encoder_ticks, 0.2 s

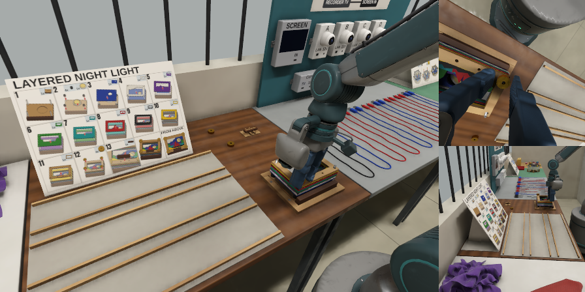R joints -11 -4 138 11 49 -23, 318 91 84, -7 13 -99, -45 88 14, 33. Torso joints 30. Base. Camera -65 399 503, 78 -21 -59, -22 -97 5
1922,2006,3617,2168,2601,1783,33,30,0,0,2048

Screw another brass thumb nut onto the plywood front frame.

1914,2024,3599,2135,2643,1469,33,30,0,0,2048
